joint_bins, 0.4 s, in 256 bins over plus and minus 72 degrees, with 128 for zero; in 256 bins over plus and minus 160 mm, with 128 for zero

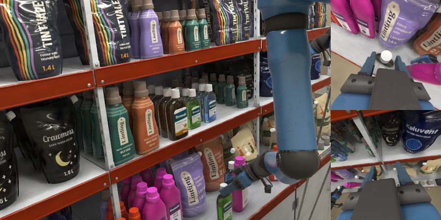R joints 13 16 137 32 -105 -18, 546 -210 569, 72 35 -60, 44 -90 0, 57. L joints -25 -33 102 -55 -60 93, 314 281 163, 56 52 -64, 68 -73 1, 55. Torso joints 819. Base. Camera -627 782 810, 92 -27 -28, -31 -95 -8

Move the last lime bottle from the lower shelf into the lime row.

128 128 128 128 128 128 153 131 129 128 129 129 125 55 128 128 128 128
